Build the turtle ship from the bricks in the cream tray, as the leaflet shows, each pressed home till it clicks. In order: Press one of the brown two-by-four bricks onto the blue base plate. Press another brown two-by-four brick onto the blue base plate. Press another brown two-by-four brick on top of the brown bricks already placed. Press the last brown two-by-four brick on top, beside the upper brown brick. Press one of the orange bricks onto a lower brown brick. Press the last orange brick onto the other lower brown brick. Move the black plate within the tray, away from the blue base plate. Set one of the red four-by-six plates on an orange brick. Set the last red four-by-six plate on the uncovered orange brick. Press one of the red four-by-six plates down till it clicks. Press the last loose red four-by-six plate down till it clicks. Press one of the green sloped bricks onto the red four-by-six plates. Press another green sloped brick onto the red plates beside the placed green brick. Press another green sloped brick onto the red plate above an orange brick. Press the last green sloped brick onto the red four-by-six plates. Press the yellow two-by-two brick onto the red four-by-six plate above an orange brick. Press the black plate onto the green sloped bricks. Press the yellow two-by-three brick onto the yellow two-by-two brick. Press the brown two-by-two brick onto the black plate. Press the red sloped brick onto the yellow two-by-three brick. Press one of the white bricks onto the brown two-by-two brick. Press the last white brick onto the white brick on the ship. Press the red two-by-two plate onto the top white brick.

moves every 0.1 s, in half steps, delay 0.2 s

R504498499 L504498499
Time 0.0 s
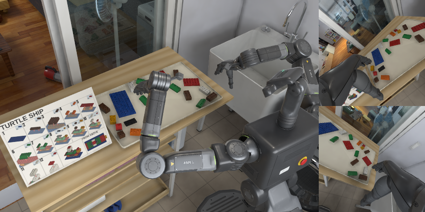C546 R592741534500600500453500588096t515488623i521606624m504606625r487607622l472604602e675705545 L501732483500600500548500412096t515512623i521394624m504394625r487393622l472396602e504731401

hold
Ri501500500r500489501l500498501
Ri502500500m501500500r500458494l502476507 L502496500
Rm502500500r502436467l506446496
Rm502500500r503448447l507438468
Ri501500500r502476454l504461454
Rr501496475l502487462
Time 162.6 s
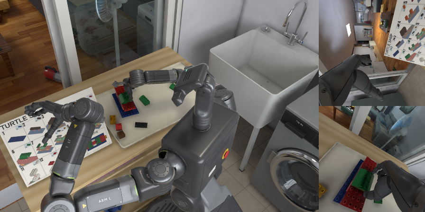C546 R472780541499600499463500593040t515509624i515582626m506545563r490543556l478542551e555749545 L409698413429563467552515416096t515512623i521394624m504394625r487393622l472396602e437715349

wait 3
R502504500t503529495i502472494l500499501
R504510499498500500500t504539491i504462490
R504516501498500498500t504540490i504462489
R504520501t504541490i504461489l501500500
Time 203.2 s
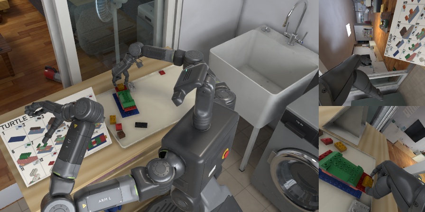C546 R460777561500600499407500462025t515519624i515575626m507543567r490542559l478541553e554727550 L409698413429563467552515416096t515512623i521394624m504394625r487393622l472396602e437715349

Rr500500502l500500502
R502496500r500500502
Rm500501501r500500502
Rr500500502l500500502
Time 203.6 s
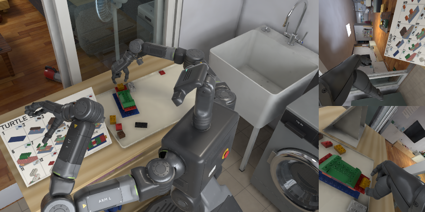C546 R460774561500600499407500462026t515519624i515575626m507543573r490541565l478540558e554726550 L409698413429563467552515416096t515512623i521394624m504394625r487393622l472396602e437715349

hold
Rt500497501i500504501
Rt500487502i500514501
Rt500477501i500524500
Rt500474498i500525497
Rt500481497i500517497l501499500
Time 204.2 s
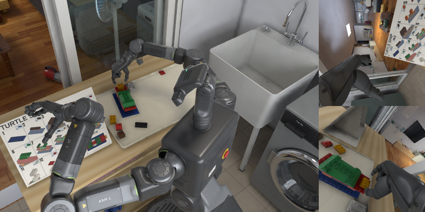C546 R460774561500600499407500462038t515511626i515584627m507544574r490541566l478540559e554726550 L409698413429563467552515416096t515512623i521394624m504394625r487393622l472396602e437715349

hold
hold
hold
R506488491502494502500t500502501i500493502
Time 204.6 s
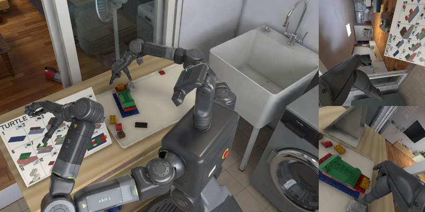C546 R460774561500600499407500462071t515488623i515605624m507544574r490541566l479539559e554726550 L409698413429563467552515416096t515512623i521394624m504394625r487393622l472396602e437715349

R514480477502486502500t500508502i500487502
R529478450500472500500t500511501i500484499
R542486423500458500500t500513501i500488495e528494509
R556498399500442500500i500490488
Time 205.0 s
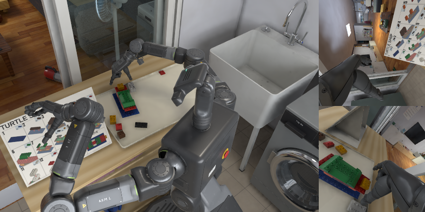C546 R461772559500600500410500457063t515492624i515595626m507544574r490541566l479539559e556726550 L409698413429563467552515416096t515512623i521394624m504394625r487393622l472396602e437715349

R563508384500432500500i501489484
R568520377500428500500t500501497i501490487
R567528375500428500500t500505493i501490493
R567538375498428498500t500509486i501491498e506520499
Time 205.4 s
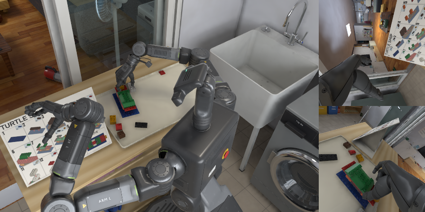C546 R471772540500600501432500427043t515503625i516579611m507544574r490541566l479539559e563728552 L409698413429563467552515416096t515512623i521394624m504394625r487393622l472396602e437715349

R564546380498430498500t501511484i501495500e497520496
R559554393500438498500t501510487i501496500
R551562407500446500500t501510493i500498500
R536560434498462500500t501510498
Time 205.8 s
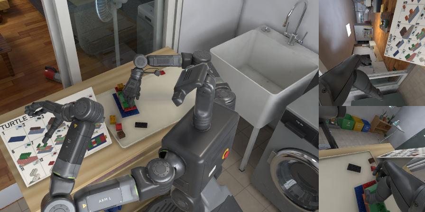C546 R484779517499600501472500404028t516514610i517570607m507544574r490541566l479539559e563732551 L409697413429563467552515416096t515512623i521394624m504394625r487393622l472396602e437715349

R523552459498476500500t500501500i500497500r500500499
R511536482t500498500i500500501r500499500
R507522493500496500500t500502500
R502510500i500501500
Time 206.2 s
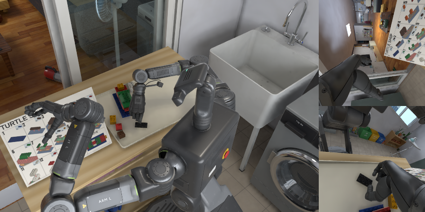C546 R491791505499600500496500400019t516521607i517567608m507544574r490540566l479539559e562737550 L409698413429563467552515416096t515512623i521394624m504394625r487393622l472396602e437715349

R502504500
Rt500502499i500497498r500501499
Rt501501500i500501500r500501500
Ri500501500
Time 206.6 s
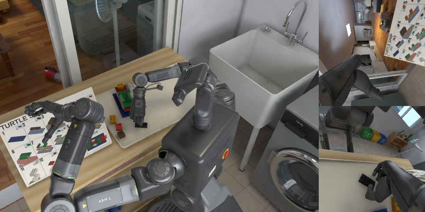C546 R491793505499600500496500400015t517525606i517567607m507544574r490540566l479539559e562738550 L409698413429563467552515416096t515512623i521394624m504394625r487393622l472396602e437715349

R502506500
R502520498500500498500
R502530498
R502528500e496506499
R502520500
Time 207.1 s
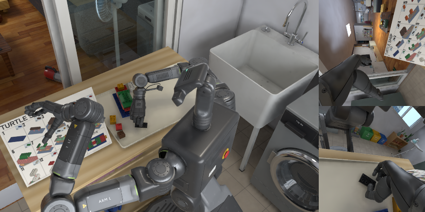C546 R491795504500600500496500400016t517526607i517568607m507544574r490541566l479539559e561740549 L409698413429563467552515416096t515512623i521394624m504394625r487393622l472396602e437715349

hold
hold
hold
Rt500503500i500498500
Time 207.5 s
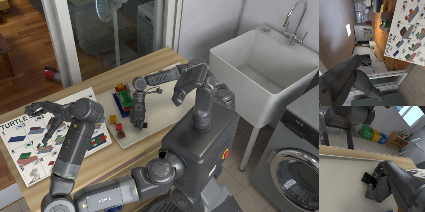C546 R491799504500600500496500400016t517526607i517568607m507544574r490541566l479539559e561740549 L409698413429563467552515416096t515512623i521394624m504394625r487393622l472396602e437715349

Rt500508500i501492500
Rt500506500i500498500
Rt500503499i500497499m500500499r500500499l500500499
Rt500498499i500498499l500501500
Rt500501498i501494498m500500498r500500498l500501499
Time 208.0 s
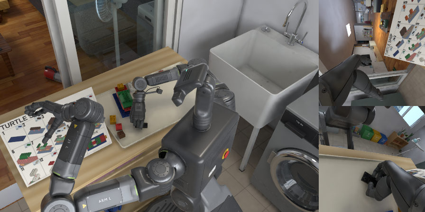C546 R491799504500600500496500400008t517531607i518565608m507544574r490541566l479539559e561740549 L409698413429563467552515416096t515512623i521394624m504394625r487393622l472396602e437715349

Rt500505497i501492497m500500497r500500497l501500497
Rt501508497i502491497m500500497l501500497
Rt501509497m500500497r500500497
Ri502490496m500500497r500500497l500500498
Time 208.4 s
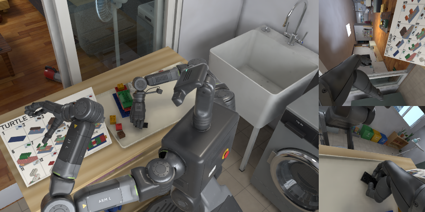C546 R491799504500600500496500400008t517530606i518562607m507544571r490540563l479539557e561740549 L409698413429563467552515416096t515512623i521394624m504394625r487393622l472396602e437715349

Rt501509496m500500497l500500498
Rm500500497r500500497l500500498
hold
Rm500500497r500501497l500501498
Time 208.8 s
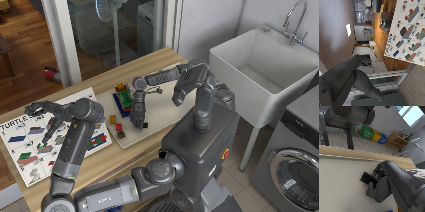C546 R491799504500600500496500400008t517530607i518562608m507544567r490540560l479540554e561740549 L409698413429563467552515416096t515512623i521394624m504394625r487393622l472396602e437715349

R502494502
R502484502
R500468502500502502500m500501498r499501498l500501499
R499450504500504500500
R492434514500514500500
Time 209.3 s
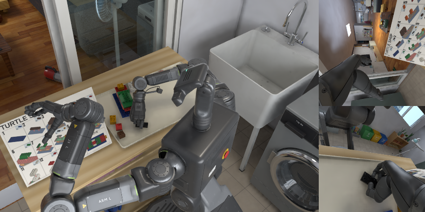C546 R491796505500600500496500400008t518530607i518562608m507544564r490541557l478541552e561739550 L409698413429563467552515416096t515512623i521394624m504394625r487393622l472396602e437715349

R483420530500528500500
R473420548500544500500
R462428566500560500500e524462510
R454446578500574500500e524466508
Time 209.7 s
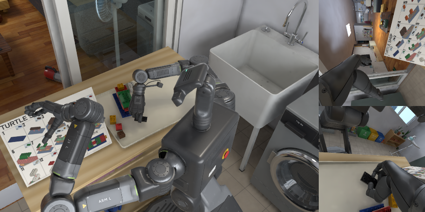C546 R488785508500600500484500401008t518530607i518562608m507545563r490542556l478541551e563734551 L409698413429563467552515416096t515512623i521394624m504394625r487393622l472396602e437715349

R450462587500580500500e524472506
R448478588500582502500e515484503
R448492588500582502500e511486502
R454504578500574502500e504490501
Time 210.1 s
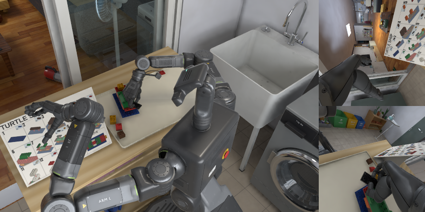C546 R479775523501600500440500420008t518530607i518562608m507545563r490542556l478541551e567728552 L409697413429563467552515416096t515512623i521394624m504394625r487393622l472396602e437715349

R464510564500560502500
R476514543502540500500
R484512523502524500500
R492508510502512502500
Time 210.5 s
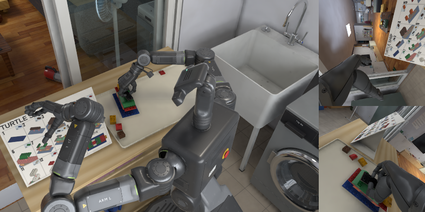C546 R470776537500600499411500455008t518530607i518562608m507545563r490542556l478541551e567727553 L409698413429563467552515416096t515512623i521394624m504394625r487393622l472396602e437715349

R498504502
hold
R504498499500500500500
hold
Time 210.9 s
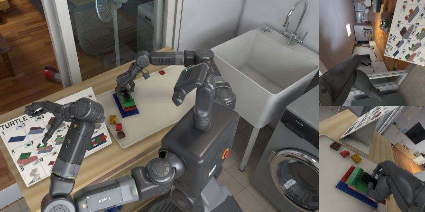C546 R468778540500600500408500462008t518530607i518562608m507545563r490542556l478541551e567727552 L409698413429563467552515416096t515512623i521394624m504394625r487393622l472396602e437715349

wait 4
R502506500500498500500
R500512502500498498500
R500514502
R502512502
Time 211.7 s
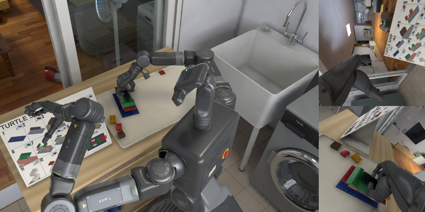C546 R468778540500600500408500461008t518530607i518562608m507545563r490542556l478541551e567728552 L409698413429563467552515416096t515512623i521394624m504394625r487393622l472396602e437715349

hold
R504502499
hold
hold
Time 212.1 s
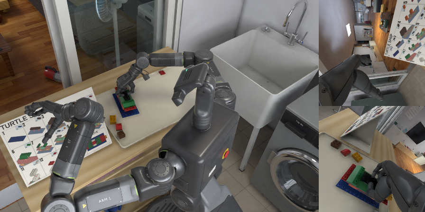C546 R468780540501600500408501461008t518531607i518562608m507545563r490542556l478541551e566728552 L409698413429563467552515416096t515512623i521394624m504394625r487393622l472396602e437715349

hold
R504504499
R504510499
R504516499
R504522499
R506526501
R506532501
R506536501
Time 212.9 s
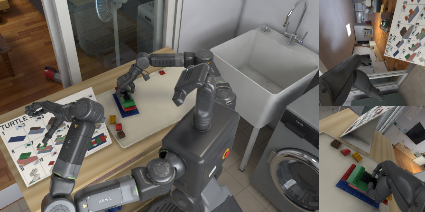C546 R468781540500600500408500461008t518531606i518562607m507545563r490542556l478541551e567729552 L410697413429562467552515416096t515512623i521394624m504394625r487393622l472396602e437715349

R506536501
hold
hold
hold
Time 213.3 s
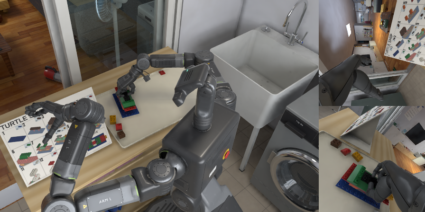C546 R468782540499600500408499461008t518531605i518563606m507545563r490542556l478541551e567730552 L410697413429562467552515416096t515512623i521394624m504394625r487393622l472396602e437715349

hold
R504524499
R504516499
R504510499
R504506499
R504504499
R504502499
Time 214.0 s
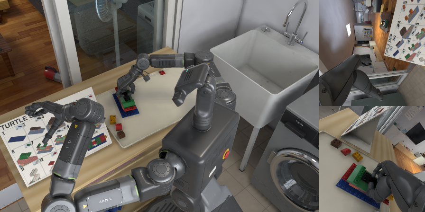C546 R468782540500600500408500461008t518531606i518563607m507545563r490542556l478541551e567730552 L409698413429563467552515416096t515512623i521394624m504394625r487393622l472396602e437715349

R504502499
R504500499
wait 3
R502498500t500505498i500495498r500501500
R502496500t500500499i500499500r500500499
Rt500499500i500501500r500499500
R502494500t500498500i500502500r500499500
R502488500t500497500i500503500
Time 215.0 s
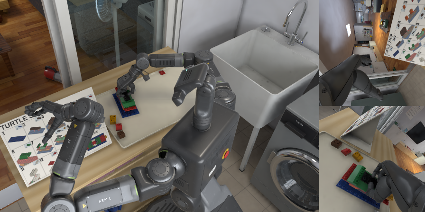C546 R469781540501600500408501461009t517530606i518562608m507545563r490542556l478541551e567729552 L409698413429563467552515416096t515512623i521394624m504394625r487393622l472396602e437715349

R502480500t500496500i500505500m500499502r500500501l500499501
R502470500m500499505r500499504l500499504
R502464500500500502500i499503500m500498507l500499503
R502466500m500499507r500499506l501498504
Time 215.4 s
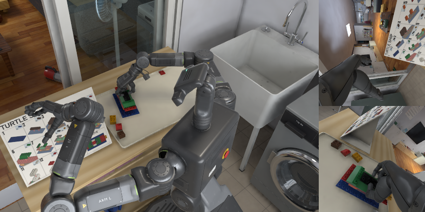C546 R469778540501600500408501461015t517526606i518567608m507544565r490541558l478540553e567728552 L409698413429563467552515416096t515512623i521394624m504394625r487393622l472396602e437715349

R504474499m500500506r500500505l501498503
Rl501499503
R502492498r500500502
Rm500500501r500500502l501500502
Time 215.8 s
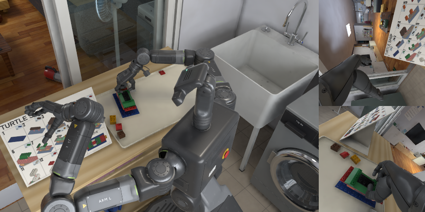C546 R469773540500600500408500461015t517526607i517568608m507543573r490540564l479538557e567727553 L409698413429563467552515416096t515512623i521394624m504394625r487393622l472396602e437715349

hold
R502498500l500500501
Rt500499501i500501502
Rt500494509i498508511
Rt500481517i497522517
Rt499470516i498530514
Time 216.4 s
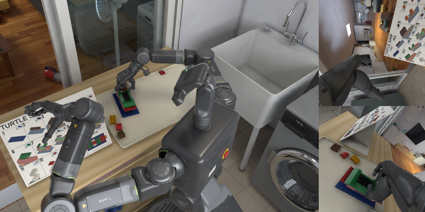C546 R468773540500600500408500461016t517525607i517569609m507543574r490540566l478538559e567726553 L409698413429563467552515416096t515512623i521394624m504394625r487393622l472396602e437715349

Rt498469508i500525506
Ri501516499
hold
Rt499497499
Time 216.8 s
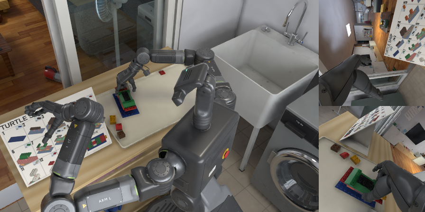C546 R469773540500600500408500461065t516493625i515601625m507543574r490540566l478538559e567727552 L409698413429563467552515416096t515512623i521394624m504394625r487393622l472396602e437715349

hold
hold
R498488490500502500500t500505501i500496501
R491480475500504500500t500511501i500487502
R478476447500510500500t500515501i500482502
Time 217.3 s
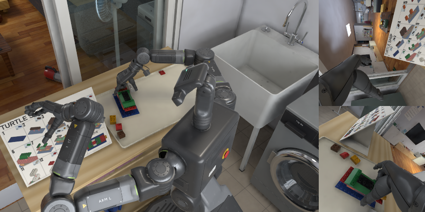C546 R469773540500600500408500461072t515488623i515606623m507543574r490540566l478538559e567726552 L409698413429563467552515416096t515512623i521394624m504394625r487393622l472396602e437715349

R465484423500518500500t500513500i500485501e464480495
R452500399500524500500t500512500i500488500e445482490
R448520388500526502500t500513500i500489500e432490485
R451548395500524502500t500503500i500498500
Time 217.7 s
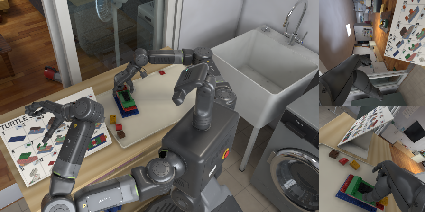C546 R464770529501600500405500469046t515504624i515587626m507543574r490540566l478538559e561723551 L409697413429562467552515416096t515512623i521394624m504394625r487393622l472396602e437715349

R462566418500520502500t500507500i500496500r500500499
R478572449498512500500t500501500r500500501
R491562473498506500500t500503500i500495500r500500501
R500542492t500503500i500496500r500500501
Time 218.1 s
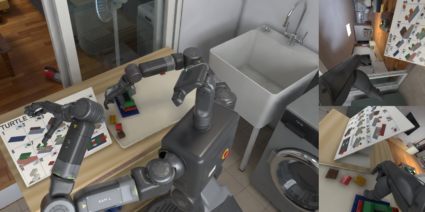C546 R455780511500600500401500483035t515513624i515581626m507543574r490540566l478538559e549727548 L409698413429563467552515416096t515512623i521394624m504394625r487393622l472396602e437715349

R502524498t500501500i500498500
R502508500t500508499i501492499m500500499r500500498l501501499
R502502500t500501500i500499500m500500501r500500499l500501500
Rt500504500i500496500m499500500
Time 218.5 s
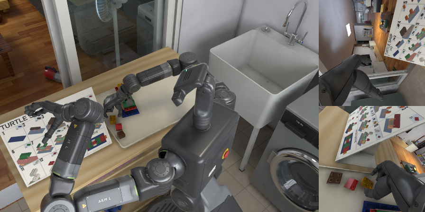C546 R454788509500600500401500484028t515516624i515575625m507543574r490540566l479539559e548730547 L409698413429563467552515416096t515512623i521394624m504394625r487393622l472396602e437715349

Rt500499500i500503500m500500501r500500501l500500501
Ri500502500
R502506500
R502520500
R502530498
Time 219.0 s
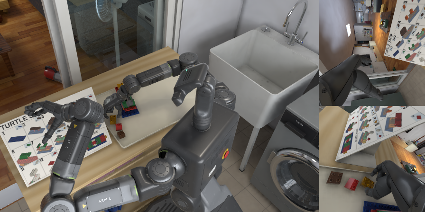C546 R454788509500600500401500484026t515518624i515575625m507543574r490540566l478539560e548730547 L409698413429563467552515416096t515512623i521394624m504394625r487393622l472396602e437715349

R502528500
R504520499e498504498
hold
R502500500
